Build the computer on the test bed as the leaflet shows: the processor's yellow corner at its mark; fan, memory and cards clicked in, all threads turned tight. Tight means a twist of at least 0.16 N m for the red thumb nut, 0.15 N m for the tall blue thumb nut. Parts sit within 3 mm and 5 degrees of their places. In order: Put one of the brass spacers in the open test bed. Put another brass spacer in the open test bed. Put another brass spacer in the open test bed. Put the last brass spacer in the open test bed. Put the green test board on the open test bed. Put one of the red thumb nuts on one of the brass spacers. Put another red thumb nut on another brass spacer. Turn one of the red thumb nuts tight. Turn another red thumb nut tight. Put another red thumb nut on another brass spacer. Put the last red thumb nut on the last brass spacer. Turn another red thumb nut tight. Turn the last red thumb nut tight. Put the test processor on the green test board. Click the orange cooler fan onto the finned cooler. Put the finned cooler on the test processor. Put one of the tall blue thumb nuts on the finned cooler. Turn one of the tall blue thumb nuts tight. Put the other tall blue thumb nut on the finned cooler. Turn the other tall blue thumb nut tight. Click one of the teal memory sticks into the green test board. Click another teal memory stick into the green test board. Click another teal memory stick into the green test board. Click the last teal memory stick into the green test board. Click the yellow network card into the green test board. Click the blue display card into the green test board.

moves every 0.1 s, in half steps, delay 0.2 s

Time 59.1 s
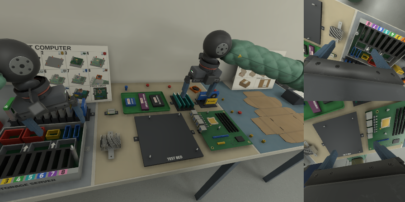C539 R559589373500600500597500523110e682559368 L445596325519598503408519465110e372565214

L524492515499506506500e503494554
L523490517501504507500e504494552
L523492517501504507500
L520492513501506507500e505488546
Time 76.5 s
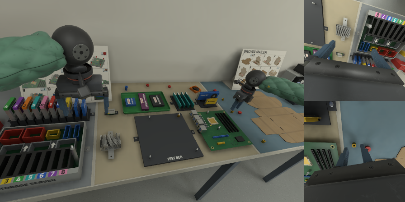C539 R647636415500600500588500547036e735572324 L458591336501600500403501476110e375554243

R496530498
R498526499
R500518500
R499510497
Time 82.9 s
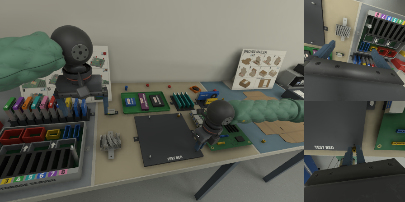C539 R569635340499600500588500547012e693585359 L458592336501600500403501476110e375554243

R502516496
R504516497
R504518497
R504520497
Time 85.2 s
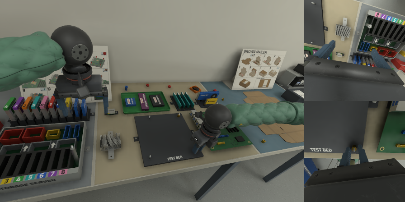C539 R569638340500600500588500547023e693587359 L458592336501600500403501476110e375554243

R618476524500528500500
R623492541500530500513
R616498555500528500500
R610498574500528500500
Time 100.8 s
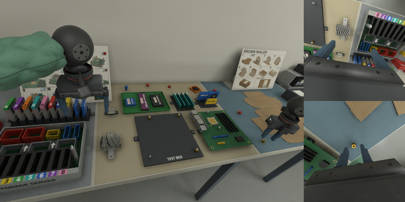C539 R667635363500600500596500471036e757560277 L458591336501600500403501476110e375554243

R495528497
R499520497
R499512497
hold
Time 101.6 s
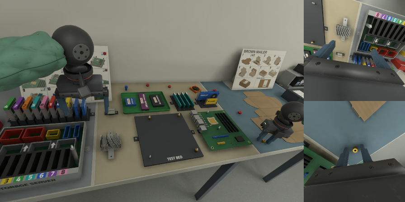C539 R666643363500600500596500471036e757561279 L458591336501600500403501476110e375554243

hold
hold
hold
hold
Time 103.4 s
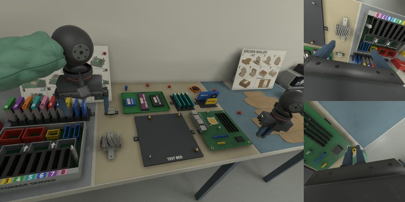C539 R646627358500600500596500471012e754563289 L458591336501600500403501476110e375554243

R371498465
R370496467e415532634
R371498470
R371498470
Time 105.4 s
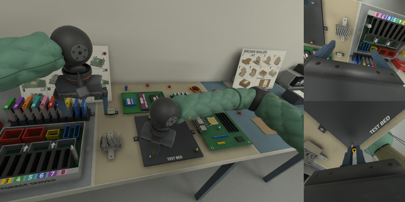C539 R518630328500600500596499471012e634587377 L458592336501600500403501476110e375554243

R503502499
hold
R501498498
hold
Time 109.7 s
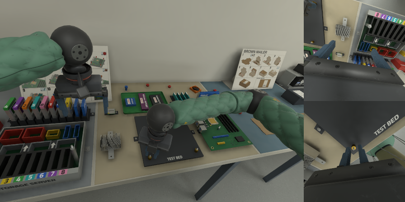C539 R518634329500600500596500473023e633591376 L458592336501600500403501476110e375554243

R597472570500478500521
R603482575500478500500
R605490576500476500500e623478468
R601494574500476500500e615480464
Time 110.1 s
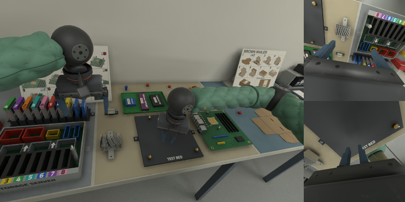C539 R535626342500600500599500486034e653583375 L458592336501600500403501476110e375554243

R604496578500476500500e616482457
R603498575500478500500
R605500576501478498500
R606500577503478499500
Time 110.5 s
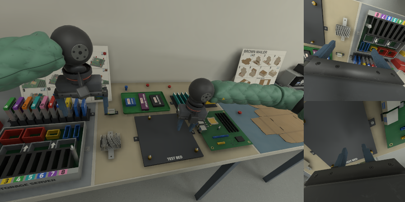C539 R556625359500600499600500503044e679578368 L458592336501600500403501476110e375554243

R595502569502478501500
R580508558500482500500
R554512540500488500500
R531516523501494498500
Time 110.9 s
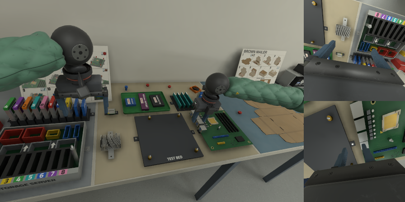C539 R576626374499600500598501519044e700576357 L458592336501600500403501476110e375554243

R513512509501496498500
R505506503
hold
hold
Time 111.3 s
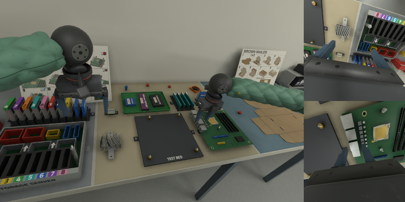C539 R582629379500600500597500523044e705577353 L458592336501600500403501476110e375554243

R502496496
hold
hold
hold
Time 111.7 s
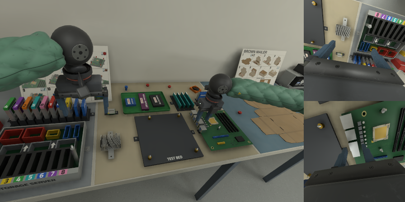C539 R582629378500600500597500523044e705577353 L458592336501600500403501476110e375554243

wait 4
R498510499
R497522501
R498532499
R501530498e494508503
R501522498e496508503
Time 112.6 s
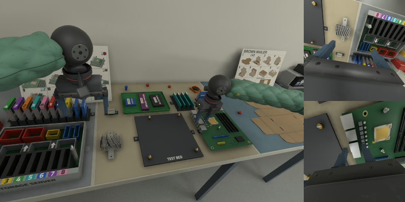C539 R581631379500600500597500523044e705578353 L458592336501600500403501476110e375554243

R501512498
hold
hold
R503498499502500501474
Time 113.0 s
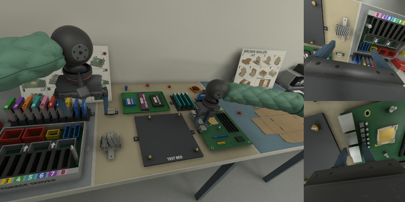C539 R581637379500600500597500523044e704579353 L458592336501600500403501476110e375554243

hold
hold
hold
hold
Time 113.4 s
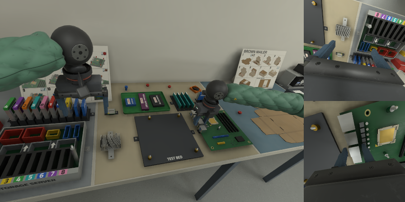C539 R581637379500600500597500523034e705579353 L458592336501600500403501476110e375554243

hold
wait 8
R503484499
R496468498
R476452494
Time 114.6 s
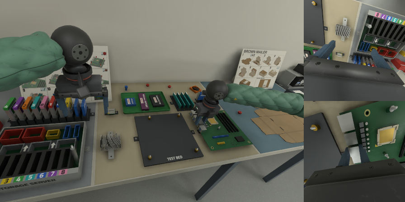C539 R581637379500600500597500523028e705579353 L458592336501600500403501476110e375554243

R450444487
R426456481
R412472478
R404486476e400504556
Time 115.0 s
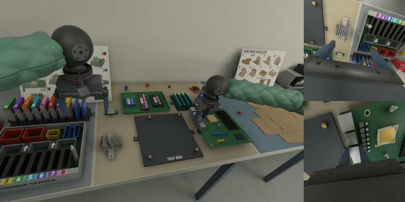C539 R576630378499600500597501523028e701577356 L458591336501600500403501476110e375554243

R404490476e398504552
R405492474e398506548
R407494475e398506543
R407492475e398506539
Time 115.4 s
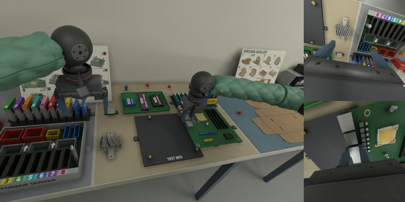C539 R557627373499600500597501523028e683578366 L458592336501600500403501476110e375554243

R406492477e395504535
R404492476
R406494477
R405494474
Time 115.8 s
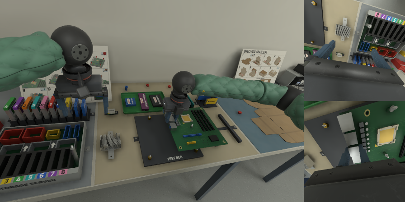C539 R537626368499600500597501523028e663579374 L458592336501600500403501476110e375554243

R408496476
R424500480
R445506484
R471510491
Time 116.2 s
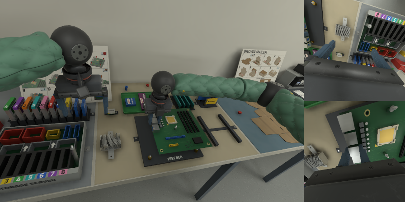C539 R517626363499600500597501523028e642580378 L458592336501600500403501476110e375554243

R489512494
hold
hold
hold
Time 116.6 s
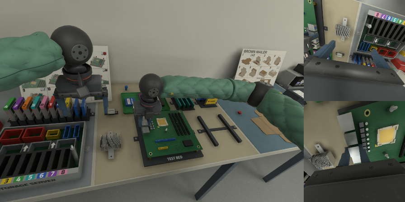C539 R508629361499600500597501523028e634582378 L458592336501600500403501476110e375553243

R503494499500500496500
hold
hold
hold
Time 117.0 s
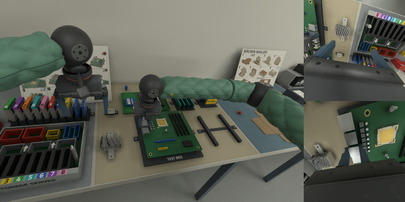C539 R508630361499600500597501523028e633582378 L458592336501600500403501476110e375553243

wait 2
R503496499
R503498499
R503500499
R503502499500500496500
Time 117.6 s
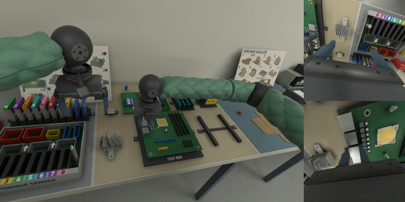C539 R508630361499600500597500523028e633582378 L458592336501600500403501476110e375553243

R503504499
R503504499
R504504497
R504506497
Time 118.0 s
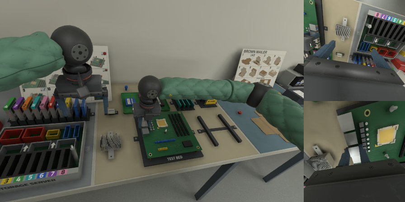C539 R508632361500600500597500523028e633582378 L458592336501600500403501476110e375553243

R504506497
R503506499
R503504499
hold
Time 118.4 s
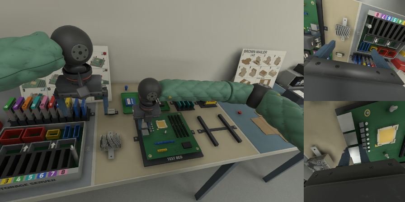C539 R508634361500600500597500523028e633584378 L458592336501600500403501476110e375553243

hold
R504500497499500502510
R504500497499500502509
hold
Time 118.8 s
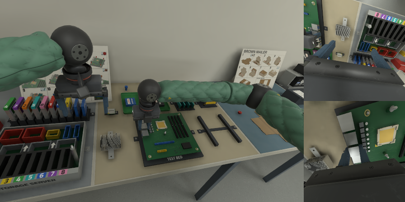C539 R508635361500600500597500523028e633584378 L458592336501600500403501476110e375553243

hold
hold
R501496498
R501492498
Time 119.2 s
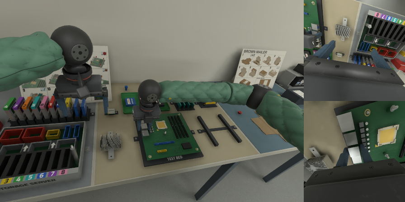C539 R508635361500600500597500523037e634584378 L458592336501600500403501476110e375554243

R503476499
R506458501 L504498502501500503460
R522440514 L513502518502500501460
R544430532 L524508540502498501460
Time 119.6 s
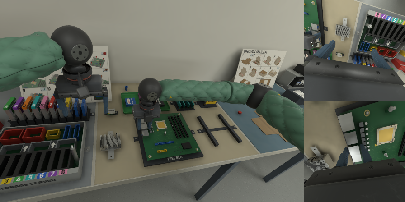C539 R508633361500600500597500523037e633584378 L458592336501600500403501476110e375554243

R568438555 L538518573504496502460
R586458568500500500505 L548526598505494503466
R599474578 L554530611506494501500e541508615
R603484580 L554528611506494501500e544504609
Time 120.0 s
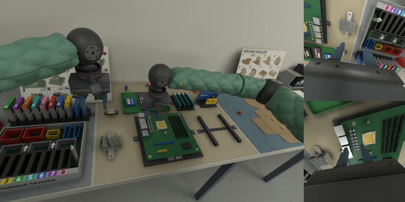C539 R518621370500600500597500523037e642577378 L463595347500600502403500475046e377554253

R604490580 L553528610506494501500
R601494579 L550528606505494503500
R603494580 L551530609506492501500
R606498581 L554530612508492502500e564516605
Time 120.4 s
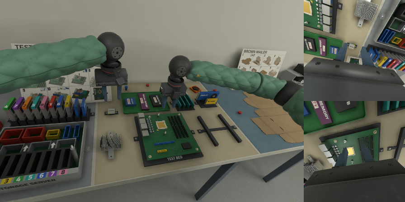C539 R539618387500600500597500523042e662574375 L473602371499600505404500470041e386555275

R604500580 L553528610507494504500e567514599
R605498583 L554528611507494504500e573510598
R603498580 L553528610508494502500
R603496580 L552528611508494502500
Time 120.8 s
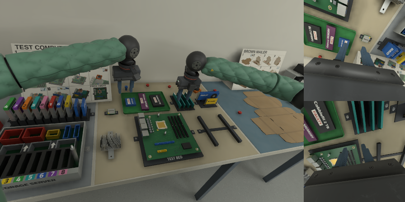C539 R560618404500600500597500523042e679572368 L484608394496600508406499466041e397557295

R602494581 L550526610508494502500
R602496581e533496481 L551528609505492503500e588518585
R601496579e529490484 L551528609505492503500e599516582
R602496581 L552528611508494502500e605520583
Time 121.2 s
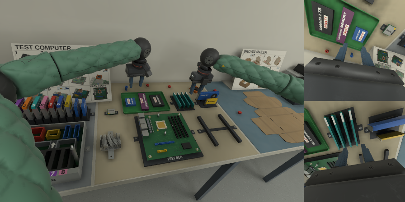C539 R581618422500600500597501523042e692572362 L494615417495599512408500462041e412560313

R602498581 L547530611508494502500e610524579
R600496580 L546528609508494502500e614522574
R599498578 L546534606507494504500e622530569
R600500580 L546540601507494504500e628534566
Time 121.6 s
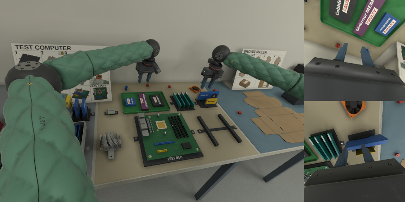C539 R602618439499600499597501523042e699569358 L505621441492599515410499457041e431562328

R598506579 L533540579e608532548
R599516578 L520542552504496500500e585534536
R585528566 L506532526504498500500e553528519
R570538555 L500524509
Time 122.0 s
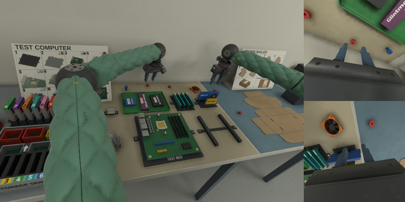C539 R623620457499600499597501523042e702569356 L513631460490598517411499454041e452566340

R549546540 L497510501
R530548525
R512542511
R504528502
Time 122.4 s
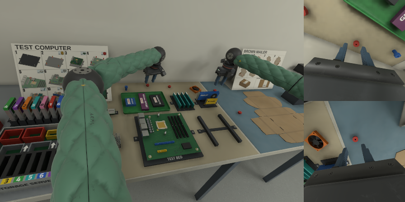C539 R637629468500600499597501523042e701571357 L514635462490598518412499453041e456569341

R499512497
hold
hold
hold
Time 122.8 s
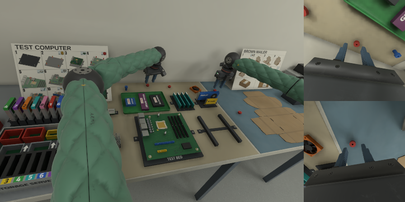C539 R639635469500600500597500523042e700574357 L514635462490598518412499453041e456569341

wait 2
R496496498 L497496496
R495496497 L495496497
R495494497
hold
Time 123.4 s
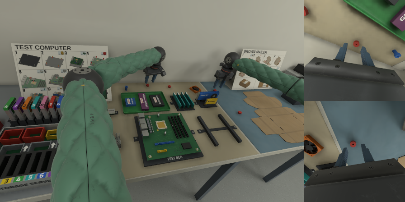C539 R638635469500600500597500523042e700574357 L514635462490598518412499453041e456569341

hold
hold
R497508501 L495510497
R494520503 L490522497
R494530503 L488530498
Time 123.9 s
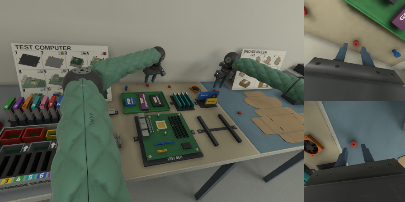C539 R638635469500600500597500523042e700574357 L513635462490598518412499453041e456569341

R495526502 L492526498
R498518499 L497520496
R499508497 L500510496
R501502498 L499500497
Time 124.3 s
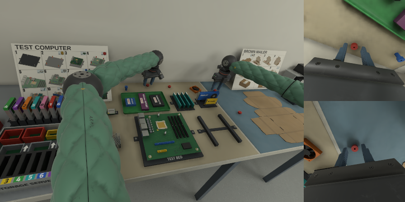C539 R637641470500600500597500523042e698576358 L512642462490598518412499453041e456572341

hold
hold
R497496496500500500475 L499498497500500500475
hold
hold
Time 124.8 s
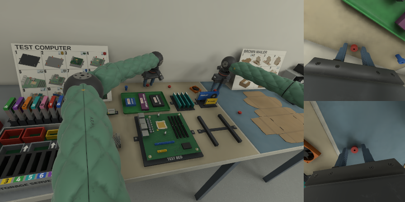C539 R637642470500600500597500523042e698577358 L512643462490598518412499453041e456573341

hold
hold
hold
R499494497500500500496 L499496497500500500495
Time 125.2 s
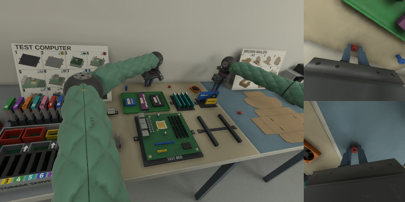C539 R637642470500600500597500523020e698577358 L512643462489598518412499453021e456574341

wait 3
R499478497 L498476495
R497456496 L498456490501498498500e511486506
R491424491 L498432470501494498500
R484406480 L499424443500492500500
R467400460 L499426413500488500500
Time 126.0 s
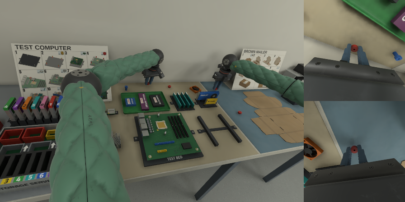C539 R637637470500600500597501523020e698575358 L512638461490598518412500453021e455571341

R451416440 L499444391498482499500e441478471
R432444423 L500464377498480499500
R423470411 L501476371497480501500
R416486403e500500500 L501490367497478501500e446504465
